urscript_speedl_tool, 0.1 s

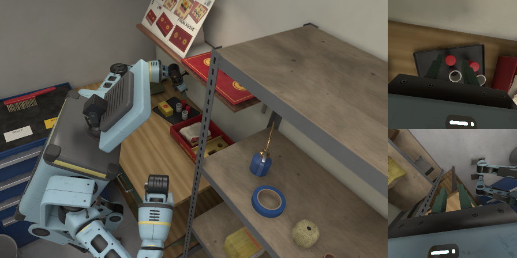R -53 1031 583, 0 100 0, -99 0 -17, 26. L 29 1083 1464, 33 93 17, 49 -1 -87, 44. Base. Camera 1182, 6 68 73, 100 -9 0

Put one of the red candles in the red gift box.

speedl(in_tool([0.000, 0.000, 0.000, 0.00, 0.00, 0.00]), a=5) # right
rq_move(195) # right
speedl(in_tool([-0.015, -0.007, 0.059, 0.03, 0.00, -0.10]), a=5) # left
rq_move(154) # left
set_base([0.000, 0.000, 0.00])
